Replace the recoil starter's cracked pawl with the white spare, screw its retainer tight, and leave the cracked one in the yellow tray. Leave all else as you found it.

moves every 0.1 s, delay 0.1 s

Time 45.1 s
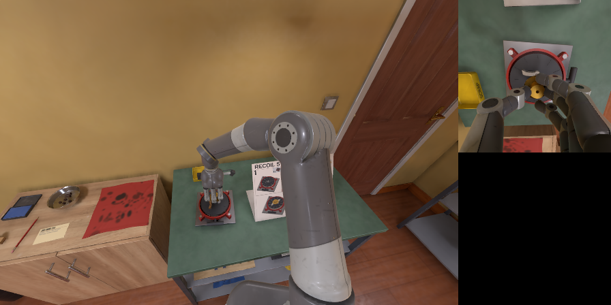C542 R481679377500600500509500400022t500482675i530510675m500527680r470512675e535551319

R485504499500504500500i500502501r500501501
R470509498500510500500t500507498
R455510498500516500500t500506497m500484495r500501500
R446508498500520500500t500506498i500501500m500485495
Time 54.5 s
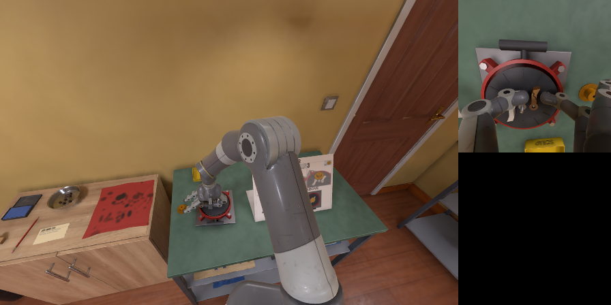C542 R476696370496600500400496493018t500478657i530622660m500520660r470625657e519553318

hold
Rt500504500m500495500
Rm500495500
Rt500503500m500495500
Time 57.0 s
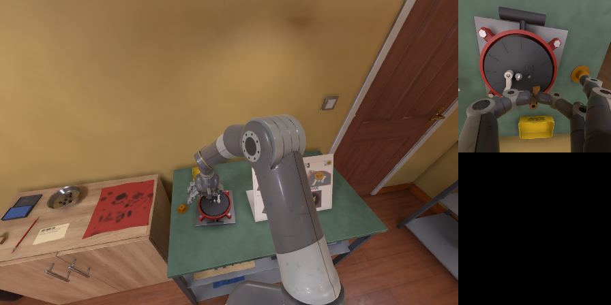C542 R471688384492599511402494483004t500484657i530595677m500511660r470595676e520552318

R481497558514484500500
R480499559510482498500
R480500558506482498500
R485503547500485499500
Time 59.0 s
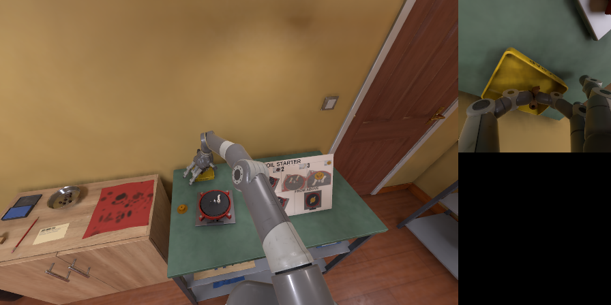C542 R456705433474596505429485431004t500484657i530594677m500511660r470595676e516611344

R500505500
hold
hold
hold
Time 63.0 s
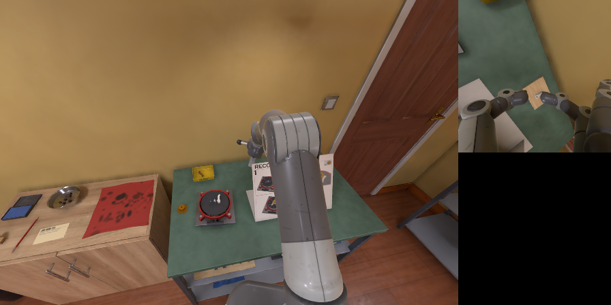C542 R536669433500592539536463586020t500477657i530622659m500520660r470622659e531553321

R534515515496533508500
R531520517496532507500
R529526519496533507500
R525532520496532507500
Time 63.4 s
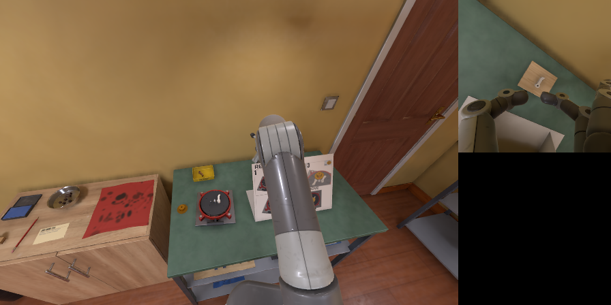C542 R552679441507595530582478552020t500477657i530622659m500520660r470622659e529570333

R518536520497528506500
R511536518499522504500
R505532515500516503500
R502522510501510502500
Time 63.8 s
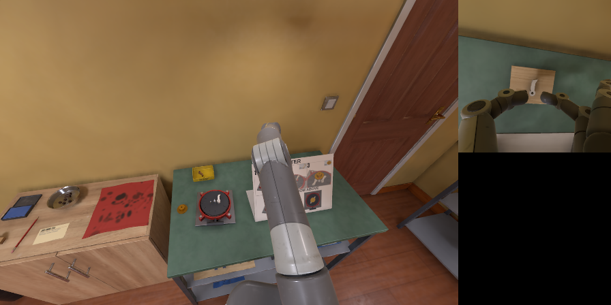C542 R558694448509597523597487520020t500477657i530622659m500520660r470622659e531591343

R501510504
hold
hold
hold
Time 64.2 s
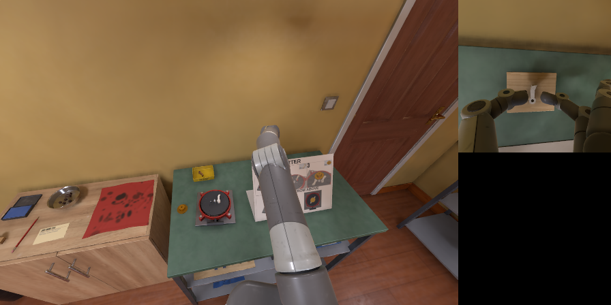C542 R558697450509597524598487517020t500477657i530622659m500520660r470622659e531593344

R501509498500501500500
R502517497500502500500
R501519498
R500515499
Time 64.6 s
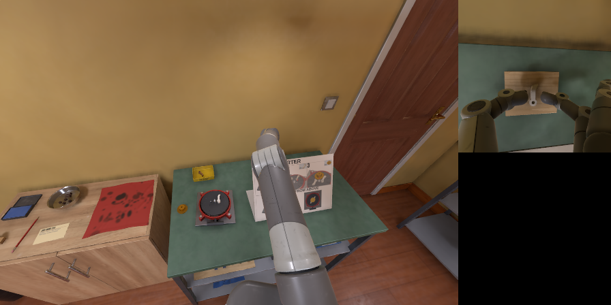C542 R558703449509597523598487515020t500477657i530622659m500520660r470622659e531596345

R500511500
R500509500
R500505500
Rt500500501
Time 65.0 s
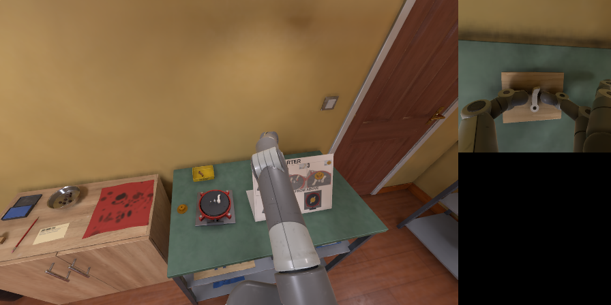C542 R558706449509597523598487515020t500477657i530622659m500520660r470622659e531598345

hold
Rt500500502
Rt500503501i500503498m500496500r500502498
Rt500504501m500495500
R501502500500501500500t500504501m500495500
Rt500503501m500495500r500503497
Rt500503501m500495500
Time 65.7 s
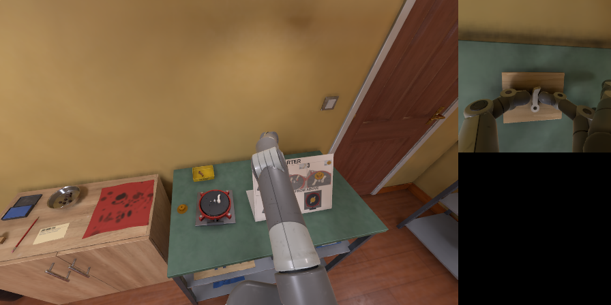C542 R558706449509597523598487515012t500481657i530624657m500516660r470621660e531598345

Rt500503501m500495500
Rt500503501m500495500
Rt500500499i500499501m500497498
Rt500502498i500494505m500493495r500501499
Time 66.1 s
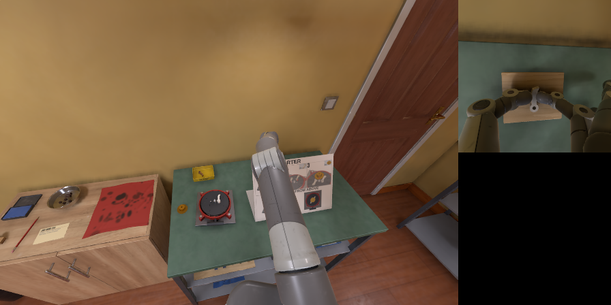C542 R558706449509597523598487514005t500484658i530625657m500512661r470621661e531598345

Rt500505496i500493506m500488492r500497503
Rt500506496i500492506r500493505
R500498499t500507497i500492506m500488494r500492506
R500495499i500492506r500492506
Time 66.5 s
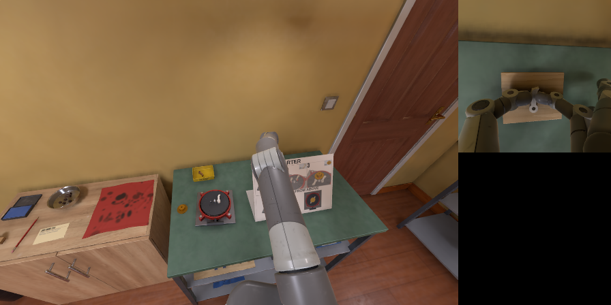C542 R559707449509597523598487514004t500484656i530617663m500511659r470615665e531598345

R500491500t500505498i500492505m500492496r500492505
R500488500t500503499i500492505m500495498r500493504
R500486500i500492505r500496502
R500486500i500492505r500494503
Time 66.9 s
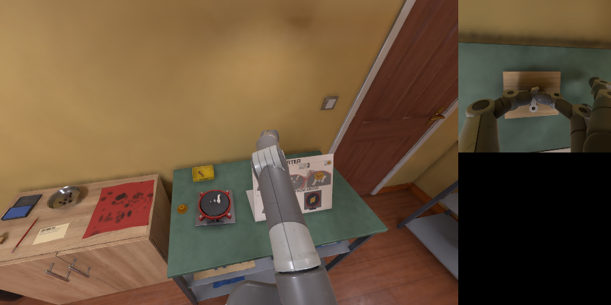C542 R558702448509597523598487514004t500483657i530607670m500511660r470606671e531596345

R500491500i500492505r500493504
Ri500492504
Rr500495502
hold
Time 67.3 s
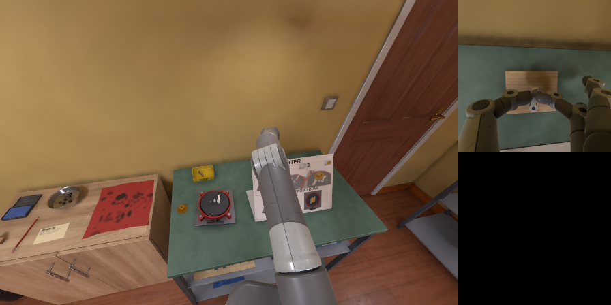C542 R558699448509597523598487514004t500483657i530597675m500511660r470598675e531593344

R498499499500499500500i500498501r500498501
R484497494500493499500r500497501
R467495488500486497500
R455491482500480496500m500494497
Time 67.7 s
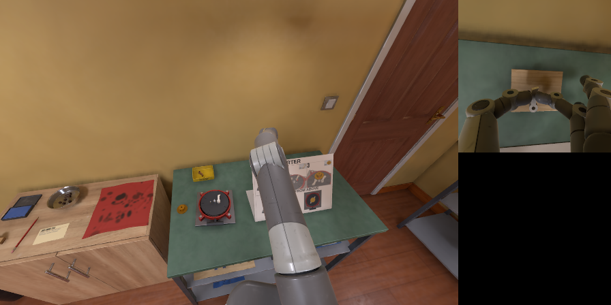C542 R553699447508597524597486522004t500483657i530595676m500511660r470595676e529591343

R450488477501475496500t500504498m500493496
R449486474501471496500t500505497m500492495r500501500
R450485471501468496500t500506497m500490495
R451484469501466496500t500507497m500489494
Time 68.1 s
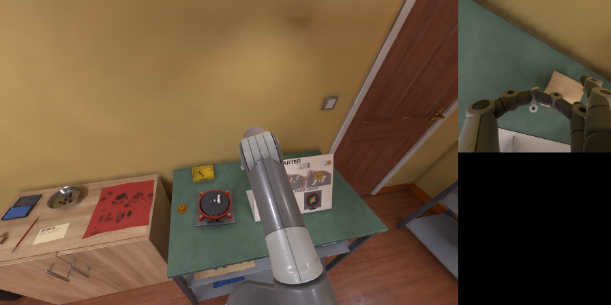C542 R531693436504596529579479558004t500484657i530595676m500511660r470595676e520576335

R453483467501466496500t500507496m500488493
R456483467501466495500
R457484467501465494500t500508496m500487493
R459485467501465493500
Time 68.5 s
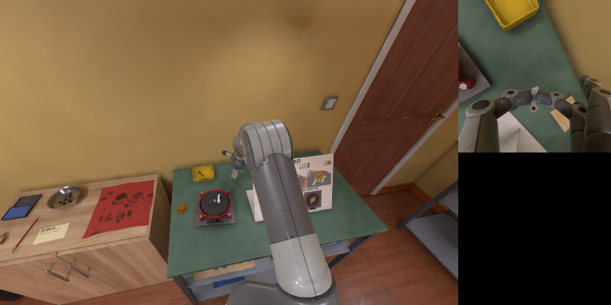C542 R510686422495595532535472589003t500484657i530595676m500511660r470595676e519560324

R462486467501465492500
R464487466501464491500
R466488467501465491500
R469490467500465492500
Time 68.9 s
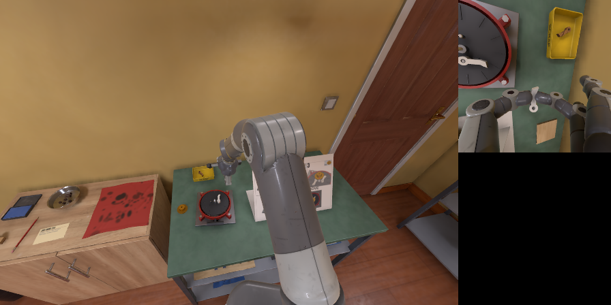C542 R491679405490595530472468591003t500484657i530595676m500511660r470595676e520548313

R471492467498466492500
R475494470495467493500
R478497472491468494500
R483499474489470495500
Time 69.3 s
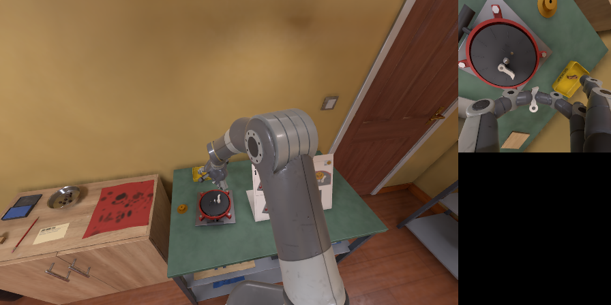C542 R480676392488597521431477568003t500484657i530595676m500511660r470595676e521545310

R485501476488472497500
R488505476486473498500e503513516
R492509477486473499500
R495515477487473501500
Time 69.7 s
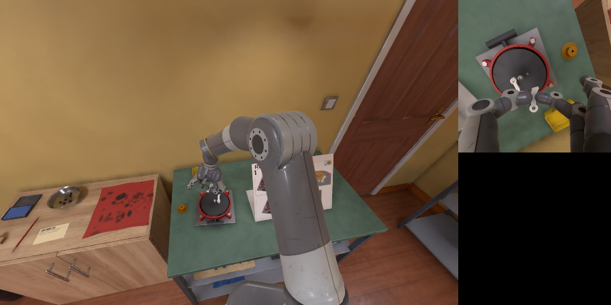C542 R474678380489599497406491534003t500484657i530595676m500511660r470595676e523548314

R500520478488475502500
R505521482491480503500
R506518488496487503500
R505511493499494501500
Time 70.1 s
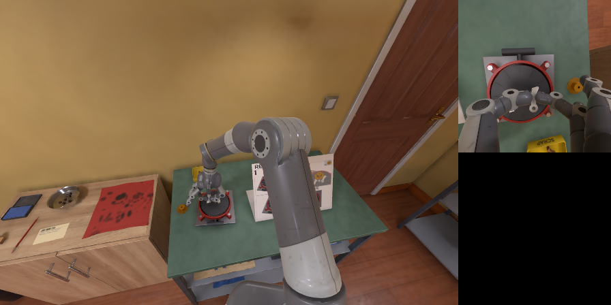C542 R475686371491597479400490500003t500484657i530595676m500511660r470595676e526556322

hold
R500500500499500500500t500507496i500499500m500489494r500499500
Rt500505498m500493497
Rt500504498m500494497
